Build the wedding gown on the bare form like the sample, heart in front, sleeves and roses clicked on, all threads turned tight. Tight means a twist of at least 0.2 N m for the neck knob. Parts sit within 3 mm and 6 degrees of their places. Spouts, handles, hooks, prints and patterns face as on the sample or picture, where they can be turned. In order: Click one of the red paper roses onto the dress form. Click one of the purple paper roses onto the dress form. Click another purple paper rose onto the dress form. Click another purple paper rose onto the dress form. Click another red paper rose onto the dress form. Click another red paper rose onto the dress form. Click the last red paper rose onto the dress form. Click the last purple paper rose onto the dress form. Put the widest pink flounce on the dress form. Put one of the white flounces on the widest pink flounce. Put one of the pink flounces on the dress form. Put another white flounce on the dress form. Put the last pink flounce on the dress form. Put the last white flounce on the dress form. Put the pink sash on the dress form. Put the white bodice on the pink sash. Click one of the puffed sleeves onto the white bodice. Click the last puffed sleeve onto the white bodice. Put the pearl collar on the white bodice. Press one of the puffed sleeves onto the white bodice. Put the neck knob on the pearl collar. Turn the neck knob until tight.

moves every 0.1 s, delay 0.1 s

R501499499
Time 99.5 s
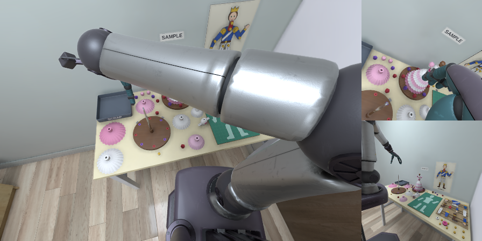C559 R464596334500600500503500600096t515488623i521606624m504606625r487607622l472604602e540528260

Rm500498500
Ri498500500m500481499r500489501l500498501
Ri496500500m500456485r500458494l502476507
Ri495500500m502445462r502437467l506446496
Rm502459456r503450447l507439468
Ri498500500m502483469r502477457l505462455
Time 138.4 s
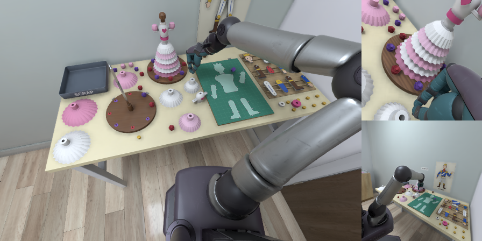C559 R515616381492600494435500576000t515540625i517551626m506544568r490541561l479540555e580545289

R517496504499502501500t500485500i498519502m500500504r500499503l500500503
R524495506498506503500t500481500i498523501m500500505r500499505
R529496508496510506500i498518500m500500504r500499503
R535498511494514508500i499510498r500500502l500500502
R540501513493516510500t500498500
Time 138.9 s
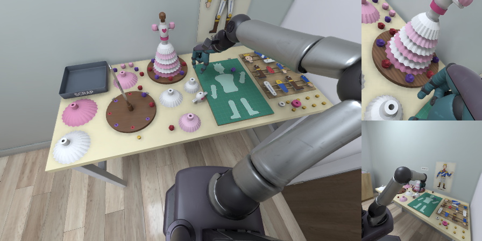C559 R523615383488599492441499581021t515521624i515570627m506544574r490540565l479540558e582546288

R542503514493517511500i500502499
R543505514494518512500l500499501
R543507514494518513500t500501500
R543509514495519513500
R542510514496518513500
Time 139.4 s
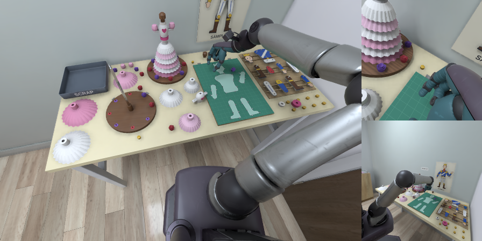C559 R540617389468594488463500593023t515521624i515573625m506544574r490540566l478539560e589550287

R541510514497518513500
R541510515497518513500
R542510514497519513500e521518497
R542510514498519513500e521519496
R541510514500518513500e521519496
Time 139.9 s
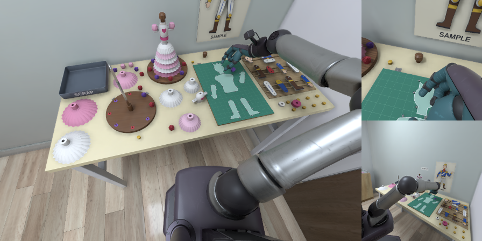C559 R557621396448585495490500599023t515521624i515573625m506544574r490540566l478539560e597556286

R538511513501517513500
R534511512501516512500
R526511509501513510500
R517510506501510507500
hold
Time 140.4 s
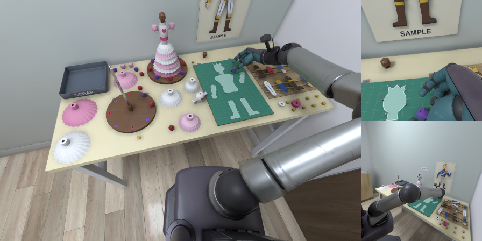C559 R571626402434575509513500599023t515521624i515573625m506544574r490540566l478539560e605564285

R503503500
R500500499
hold
hold
R498502498500507501500
R497505497500515501500
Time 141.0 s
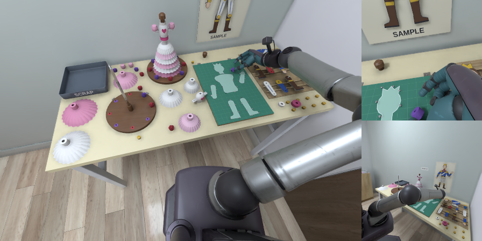C559 R572627402433573511516500599023t515521624i515573625m506544574r490540566l478539560e607566284

R497508495500520501500
R498509495501522501500
R498511495501520501500
R499512496501517501500t500505500i500496500
R498510497500512501500
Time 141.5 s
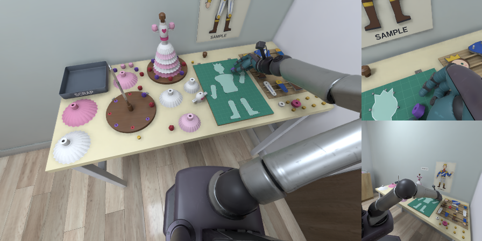C559 R571630402436572529541500591023t515521624i515573625m506544574r490540566l478539560e601558281

R499508498500507501500t500505500
R499504499t500504500i500496500
Rt500504500
Rt500504500i500496500
Rt500505500i500496500
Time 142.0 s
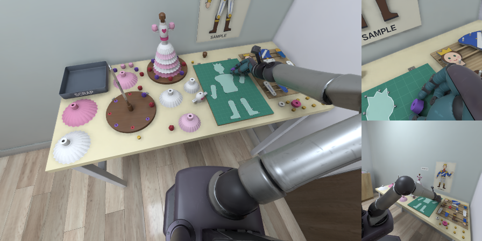C559 R571633402439571536551500586013t515527625i515568626m506544574r490540566l478539560e599555282

Rt499505500i500496500
Rt499505500i500496500
Rt499503499i500497499l501500499
Rt500507498i501493498m500500498r500500498l501500498
Rt500511496i501489496m500500497r500500497l501500497
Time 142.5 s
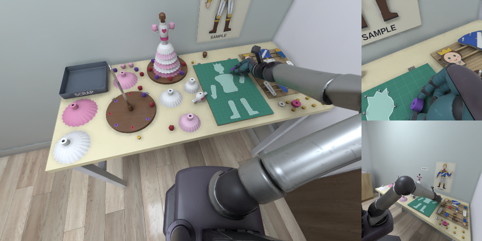C559 R571633402439571535551500586009t516531625i515565626m506544574r490540566l478539560e599555282

R500499499i501490497m500500497r500500497
R499497499499500497500t499506498i500494498m500500497r500500497l501500497
R499496500496500493500t499505499i500496499m500500497r500500497
R498494501493500487500m500500497l500501498
R498492502490500483500m500500497r500501498
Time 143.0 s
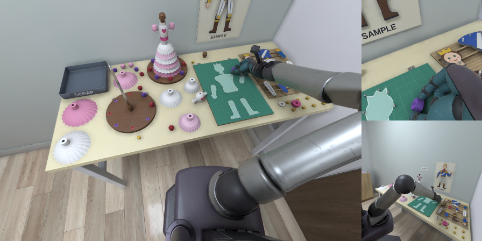C559 R571633402441573534551500586008t515531624i515564625m506544570r490540561l479539556e596553283

R498490502489500481500l500501499
R499489502489500480500i501495499r500501499l500501499
R499489502489500479500t501507498i501494499m500500499r500501499
R499490502488500479500t501508497i501492498m500500498r500501498l500501498
R498492502488500479500t501509497m500500497
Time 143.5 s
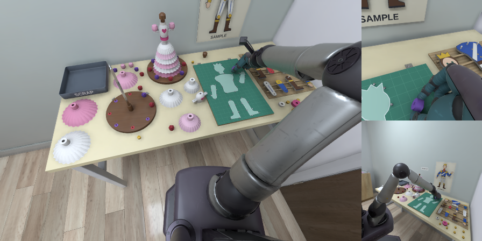C559 R572631402463590521550501586008t515531625i515564625m506544567r490541559l479541554e570541290

R498494502488501479500t501510497i502490497r500501498l500501498
R498495502488501479500t501508498i502491498m500501498
R498496503488500478500t500507498i501492498r499501498
R499497502488500478500t501508498
R498498503488500479500t500505499i500495499r500501500e475508517
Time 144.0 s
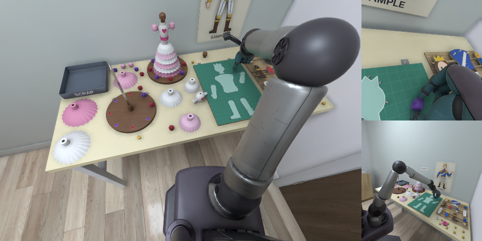C559 R572629403492600504551501586008t516532624i516564625m507545563r490542557l478542552e551539297

R498499502488500479500t500504499m500499501r500500501l501499501
R498500503488500479500m500499502r500500502l501499502
R498501503488500479500m500499503r500499502
R498502502488500479500
R499504502488500479500
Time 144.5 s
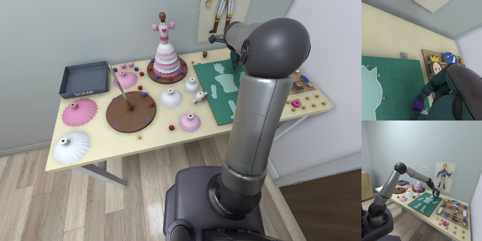C559 R572629403523596486551500586008t515531624i515564626m507544565r490542558l479541553e540542304

R499505502488500479500
R499505502488500479500
R498506502488500480500
R499507502488500480500
R499508502489500480500
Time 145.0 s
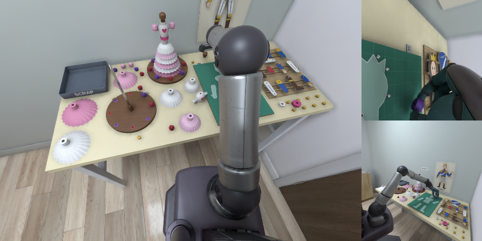C559 R573630404550581470551500586008t515531624i515564626m507544566r490542559l479541553e531550313

R500508501490500482500
R500507500492500485500
R500505500494500490500
R500502500
R501501499498500498500
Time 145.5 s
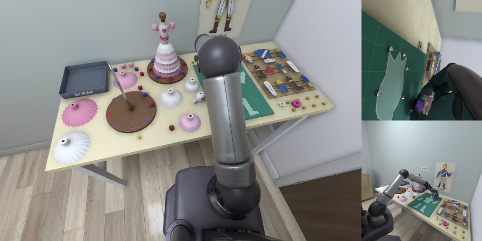C559 R573633404568562460551500586008t515531624i515564626m507544566r490542559l479541553e523559320

R501500499
hold
hold
R501500499t501503499i501496499
R501501499t500501500i500499500
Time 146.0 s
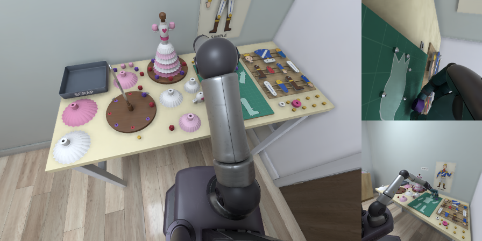C559 R573633404569560459551501586008t515531624i515564626m507544566r490542559l479541553e523560321

Rt500499500i500501500
R501500499501500500500t500497500i500503500
R501496499503499504500t500495500i500505500
R501493499505499508500t500492500i500507500m500500502r500499503l500499502
R502489498508498514500r500499505l500499504
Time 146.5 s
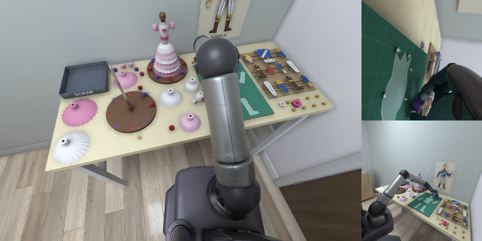C559 R573633404568561460551500586013t515528624i515567626m507544566r490542559l479541553e523559321

R503488498510497517500m500500506l500499504
R503486497511495519500m500500506r500500504l500499504
R502486498510494520500l500500502
R502487498510494520500
R502488498510494521500l501500501
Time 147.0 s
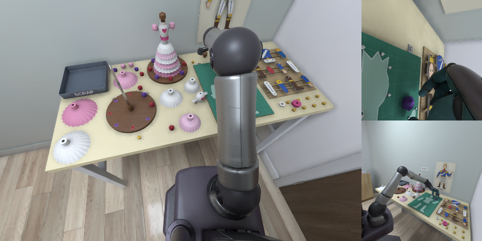C559 R573629404554580472546500589022t515522624i515573626m507544573r490541565l478539559e531549312

R503489497510493521500
R503490497509492521500r500499501
R503491497508492520500
R503492498508491520500
R504494498507491520500
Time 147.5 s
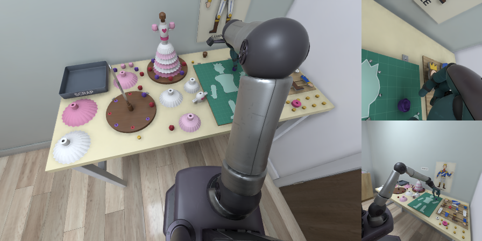C559 R573626404529595488536501593022t515522624i515573626m507544574r490540566l479539560e542541302

R504495498507491520500
R503497498505492517500
R503497499504494514500
R502497499503496509500
hold
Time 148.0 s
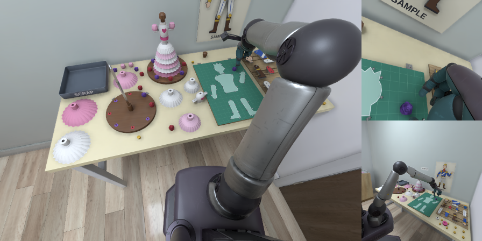C559 R573624404504600498524500597022t515522624i515573626m507544574r490540566l479539560e555539296

R500499499
hold
hold
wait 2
R500508500
R499516500
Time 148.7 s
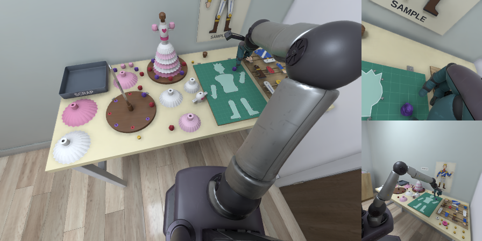C559 R573624404500600500523500597022t515522624i515573626m507544574r490540566l479539560e558539295

R499522500
R499521499t501504500i500494499
R500516499
R501510499t500504500i500495500
Rt500503500i500497500
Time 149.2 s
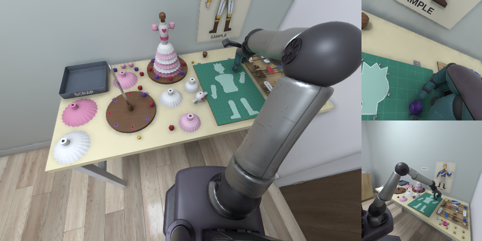C559 R573632405500600500523500597016t515525624i515568625m507544574r490540566l479539560e558541298

Rt500503500i500497500
R500500499t500503500i500496500
Rt500504500i500496500
Ri500496500
Rt499500500i500499500
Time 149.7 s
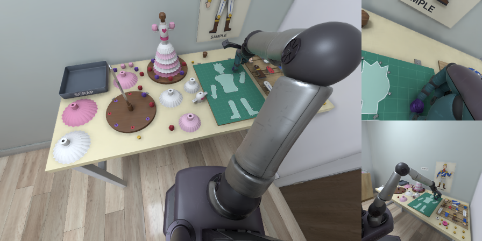C559 R573633405500600500523500597010t515529624i515564626m507544574r490540566l479539560e558541299

Rt500505498i501494498r500500499l500500499
Rt501511497i502488496m500500497r500500497l500500497
R500500499t502515495i502485495
Rm500500497r500500497l501500497
R501500499t501515496m500500497r500500497l501501497
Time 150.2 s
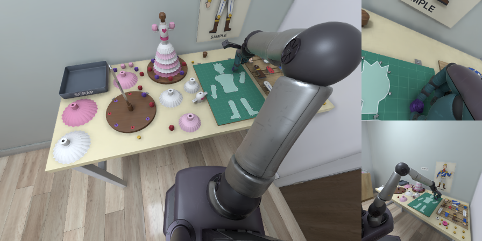C559 R573633405500600500523500597008t515530624i515562625m507544571r490540564l479539557e558541299

Rt501514496m500500497r500500497
Rm500500497r500500497l500500498
Rm500500497r500500497l500500498
hold
R498494499m500500497r500501498l500501498
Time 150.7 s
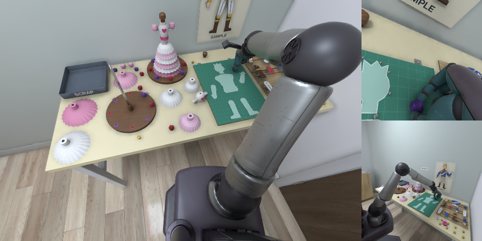C559 R573633405500600500523500597008t515530624i515562625m507544567r491540559l479540553e558541299

R494484497
R486470494
R475459489m500501498r499501499l500501499
R465454486
R457453484
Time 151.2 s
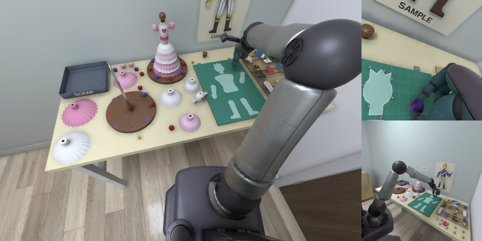C559 R567623402500600500523500597008t515530624i515562625m507545563r490541557l479541551e555538294

R453454484r500501499
R450456483
R448458484500499500500
R446461484
R445463484
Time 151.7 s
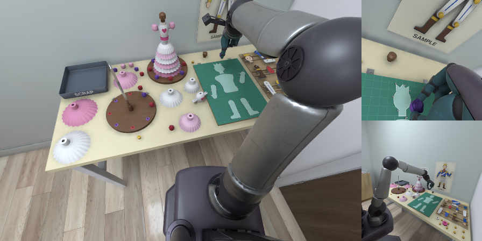C559 R547605396500600500522500597009t515530624i515562625m507545563r490542556l478542551e546533283

R443465483499499500500
R442467484
R441470484
R440473484500499500500
R439475484e494500500
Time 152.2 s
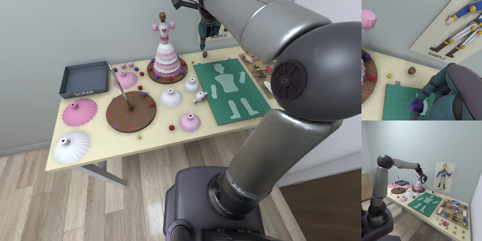C559 R522591390500600500521500598009t515530624i515562625m507545563r490542556l478542551e541531276

R438477484500498501500
R437481484
R436484484
R435487484500499500500
R435491483500498500500
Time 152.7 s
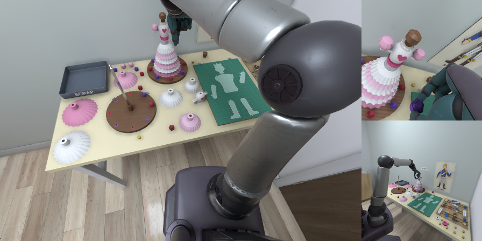C559 R495582383500600500520500598009t515530624i515562625m507545563r490542556l478542551e538531278

R435495483
R436500482
R436504482500499500500
R437509481
R438515480500498500500
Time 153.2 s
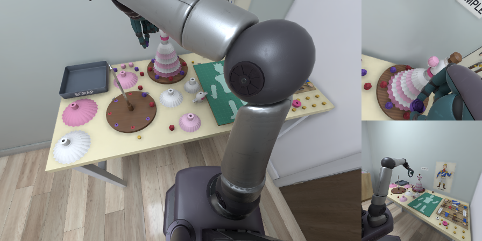C559 R467582376500600500518500598009t515530624i515562625m507545563r490542556l478542551e529534285

R440521479
R443527478500498501500
R447533476
R452539474
R459544473500498500500
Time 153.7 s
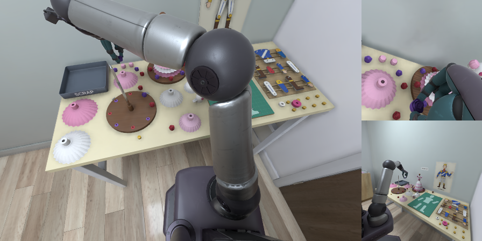C559 R442593368500600499516501599009t515530624i515562625m507545563r490542556l478542551e516539290

R466549471e480510504
R474552471e484508502
R483553470e487506501
R490548474501499501500t500509498i501492498r500501499
R496539481t500505499i501496499
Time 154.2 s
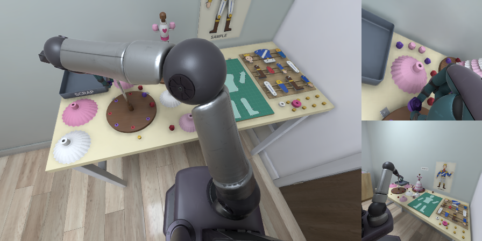C559 R430614356500600500514500599007t515531623i516561625m507545563r490542556l478542551e508543292

R500526488500499500500m500500501r500501500
R501513494r500500501l500500501
hold
hold
hold
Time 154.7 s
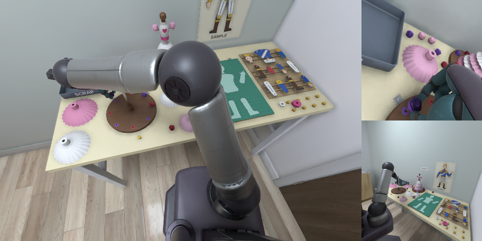C559 R429623352500600500513500599008t515531624i516562625m507545563r490542557l478542552e506544291

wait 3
R502498500
hold
hold
R501499499
hold
hold
R502506498
R504512498
R504517498
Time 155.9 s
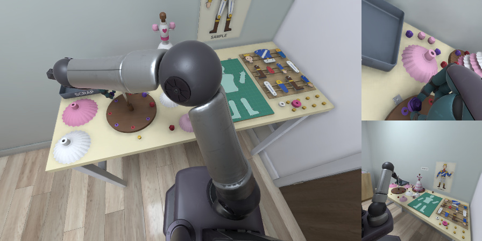C559 R429623352500600500513500599008t515531624i516562625m507545563r490542557l478542552e506544291

R503516498
R502514498t502505499m500500501
R501511499
R501509499
R501507499
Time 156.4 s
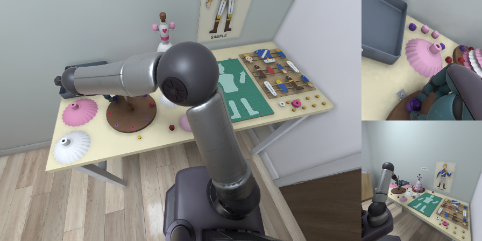C559 R430630352500600500513500599008t516531624i516562625m507545564r490542557l478542552e505544292

R501504499
hold
Rt500506499i500494499
Rt500508498i500492498m500500499
Rt500510497i501490497l500500499
Rt501511497i502489497r499501499
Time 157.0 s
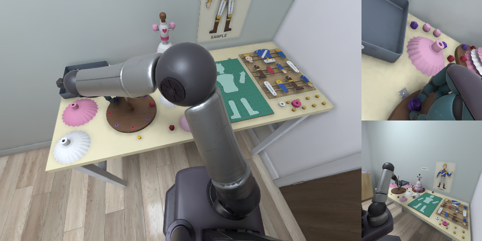C559 R430632352500600500513500599008t516531624i515562625m507545564r490542557l478542552e504545292

Rt501505499i501495499
Rt500499500i500501500m500500501r500499500l500500501
R501499499t500497500i499502500r501499501
R501498499t500496500i499504500
R499494499i500504500
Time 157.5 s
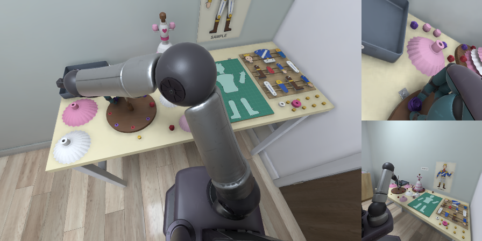C559 R430632352500600500513500599009t515530624i515563625m507545564r490542557l478542552e504545292

R496488499
R495484499t499504500i500496500m499499510r499498509l501497508
R497486499i500496500
R499491499i500496500
Rt500503500i500496500r500500502
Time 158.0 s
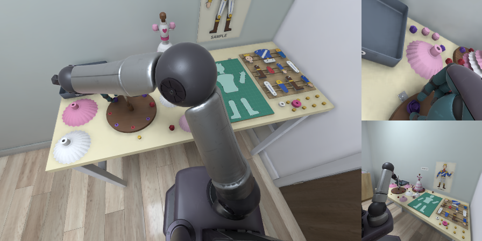C559 R429628352500600500513500599009t515530624i515564625m506543572r490540564l478539558e505545292

R501499499t500503500i500496500
R501500499i500495500
R501501499t500503500i500495500
Rt500503500
R501501499t500503500i500498500
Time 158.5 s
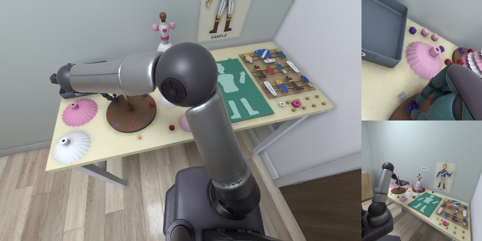C559 R429627352500600500513500599002t515534624i516557626m506544574r490540566l478539560e505544292

hold
R501502499t501503499i501495498m500500499l501500499
R501505499t500502500i500499500m500499500
R501508499t501504499i501495499m500500499
R501510499t500504499i501494498m500500498r500501498l500501498
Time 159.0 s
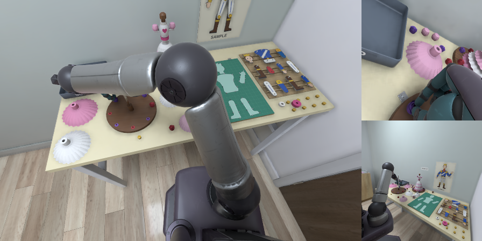C559 R429628352500600500513500599000t515538623i516554625m506544574r490540566l479539559e504545292

R501512498m500500497r500500497l500500498
Rm500500497r500500497l500500497
Rm500500497r500500497l500500497
Rm500500497
Rr500501498l500501499
